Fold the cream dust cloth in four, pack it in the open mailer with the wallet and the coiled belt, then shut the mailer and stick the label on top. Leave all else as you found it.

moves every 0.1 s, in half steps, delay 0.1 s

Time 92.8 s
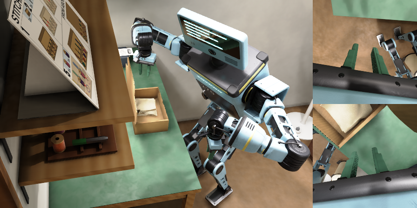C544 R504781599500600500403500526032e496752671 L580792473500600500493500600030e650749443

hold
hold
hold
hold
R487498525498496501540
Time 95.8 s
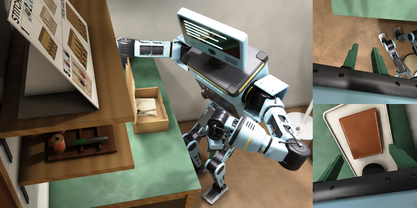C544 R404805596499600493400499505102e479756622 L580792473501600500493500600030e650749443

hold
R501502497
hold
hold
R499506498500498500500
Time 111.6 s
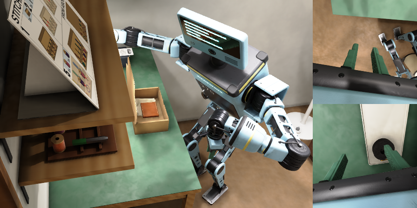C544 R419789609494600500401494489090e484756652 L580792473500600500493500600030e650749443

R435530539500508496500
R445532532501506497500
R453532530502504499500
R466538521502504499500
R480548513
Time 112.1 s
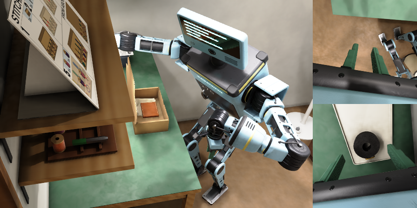C544 R404797618498600499400498495096e480755637 L580792473500600500493500600030e650749443

R492544505
R497532502
R498516501
R500506500
hold
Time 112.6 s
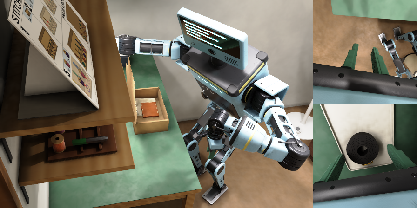C544 R402806619498600500400498495096e479758632 L580792473500600500493500600030e650749443

R500500500
R500502500
R499510498
R501518497
R501528497
R500532500
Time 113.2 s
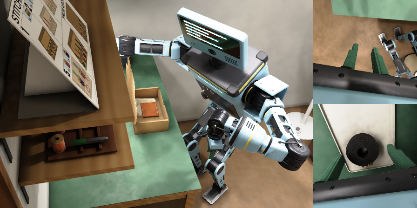C544 R402808619498600500400498495096e479759632 L580792473500600500493500600030e650749443

R499528498
R500520500
R500510500
R500504500
hold
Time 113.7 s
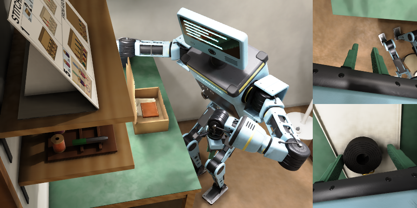C544 R402814619498600500400498495096e479762632 L580792473500600500493500600030e650749443

hold
R500500500500500500468
hold
hold
hold
hold
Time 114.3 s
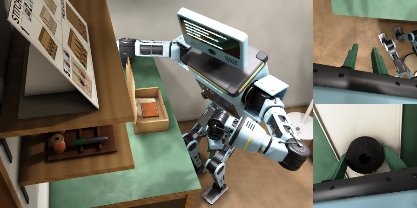C544 R402814619498600499400498495076e479762632 L580792473500600500493500600030e650749443

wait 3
R500486500
R500468500
R507446496
R515430490
R529416482499500503500e509474551
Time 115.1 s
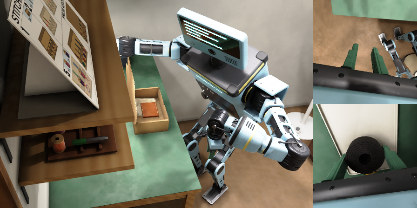C544 R403808618498600499400498495076e479760634 L580792473501600500493500600030e650749443

R544410472498498504500
R563428465499494503500
R573452459499492503500
R572472460499490503500
R561484466498490501500
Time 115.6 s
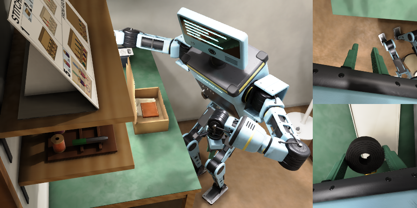C544 R416789611494600500401494492076e483756649 L580792473500600500493500600030e650749443

R540492477
hold
hold
hold
hold
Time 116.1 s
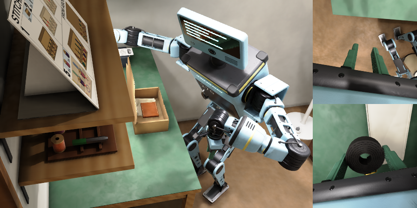C544 R424787606493600499401493488076e485757653 L580792473500600500493500600030e650749443

B500501499
B498504492
B494510480
B490517466
R504496500 B487523455
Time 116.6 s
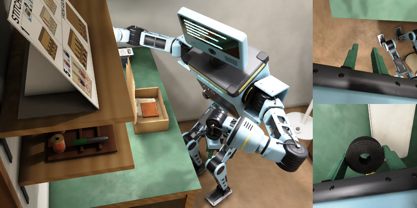C544 R428787612494600499401494492076e489757656 L578792473501600500497500600030e648749442

B485529445
B484532438
B483535434
B482536431
B482536431
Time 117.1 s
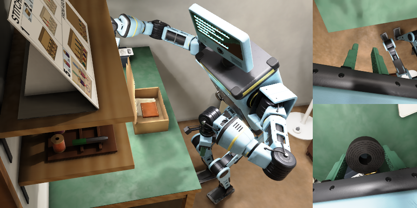C544 R455787646493600500401493514076e522757674 L571792477501600500519500598030e633749431

B482535433
B483532438
B486528445
B488523454
B491518465
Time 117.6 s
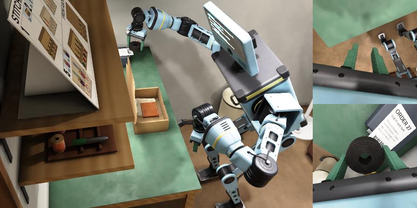C544 R491787673493600502407493536076e564757686 L565792482500600500541500591030e614749423

B494511478
B497505490
hold
hold
hold
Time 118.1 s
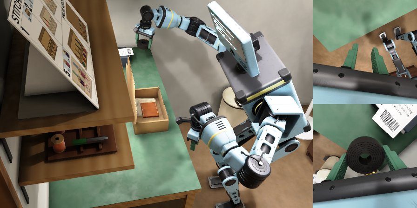C544 R500787679494600502409493542076e577757687 L563792484500600500546500589030e607749422

hold
hold
R500490500e498502497 L500490500e497510502
R500474500e493500493 L500474500e493514504
R500458500e490494487 L500460500e490512506
R500450500e489488486 L500454500499500503500e492502510
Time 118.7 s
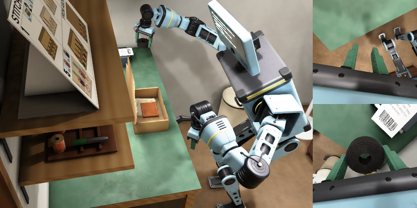C544 R500784679493600502409493541076e576757687 L563789484500600500546500589030e606751422

R500452500501500502500e493480488 L500454500e494492509
R500460500e496476490 L500460500e495486508
R500462500e495474489 L500462500e495484508
R500458500e494472487 L500458500e496482509
R500464500e495470489 L500464500e497484511
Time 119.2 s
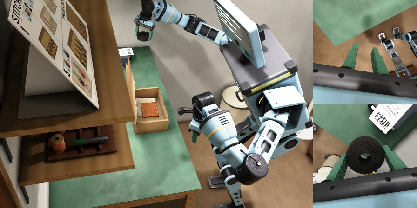C544 R500772679493600503409492541076e574751684 L563777484499600500546501589030e605749424

R500478500499500498500e500472493 L500476500501500497500e499492510
R500496500501500497500 L500494500e498506508
R500502500 Le498510504
hold
hold
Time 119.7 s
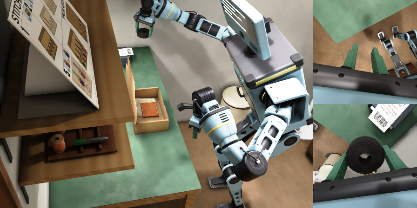C544 R500767679494600503409493541076e573746682 L563773484501600500546500589030e604748427

L500498500
R502498492
R505504464500492500500
R509508431499486498500e499504498
R511512404498480497500e496492498
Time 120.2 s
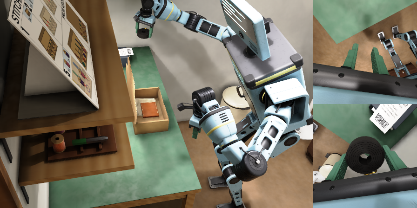C544 R501767676494600503408493539076e573747682 L563772484500600500546500589030e604748427

R514512387498476497500e493480497
R517514381499474498500e490474495
R517514381498474497500e482472486
R516514379498474497500e474490474
R515514380498474497500e464496461
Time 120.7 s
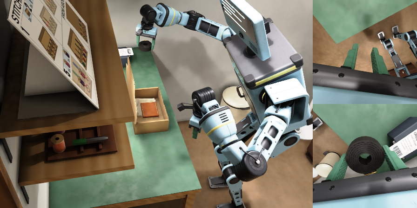C544 R504771647496600502402496519076e571743680 L563772484501600500546500589030e604748427

R515516380498474497500e465494458
R515514380499476498500e463498452
R516514382499478498500e459504443
R516514382498480497500e459500438
R516512382499482498500e461492435
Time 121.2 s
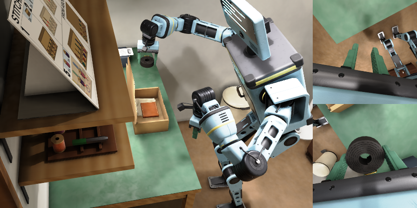C544 R508776615498600500400498496076e561742668 L563772484500600500546500589030e604748427

R517510381499484498500e463492429
R516508382499488498500e465496421
R514510383499490498500e468502414
R513508381e473500411
R516510382500496500500
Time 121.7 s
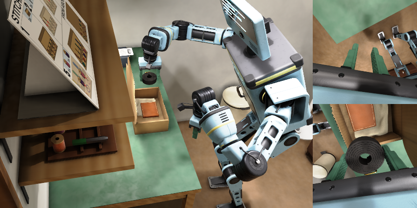C544 R511779582500600500402500482076e550741647 L563772484500600500546500589030e604748427

R516506382
R516506382
R514510383
R510516392
R504530424
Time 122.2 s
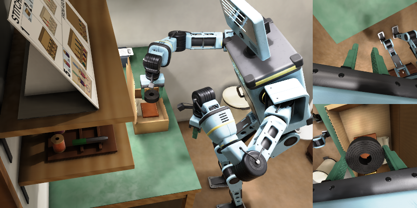C544 R515781550500600500402500481076e546742620 L563772484500600500546500589030e604748427

R498540459
R496530486
hold
hold
hold
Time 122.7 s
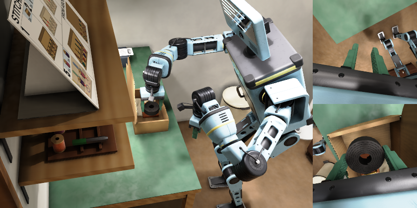C544 R515788539500600500402500481076e547744609 L563772484500600500546500589030e604748427

R500516500
R503536501e501512506
R503558501
R501572502
R501582502
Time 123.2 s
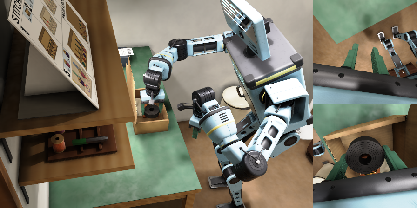C544 R515795539499600500402499480076e547747609 L563772484500600500546500589030e604748427

R500576500
R502554499
R502532499
R500518500
R500514500
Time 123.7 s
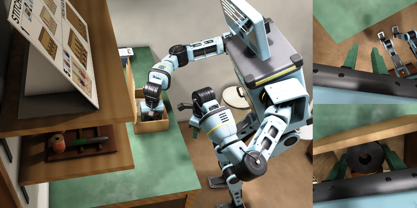C544 R515812539500600500402500480076e549756609 L563772484500600500546500589030e604748427

hold
hold
hold
R500500500500500500520 L500500500500500500505
hold
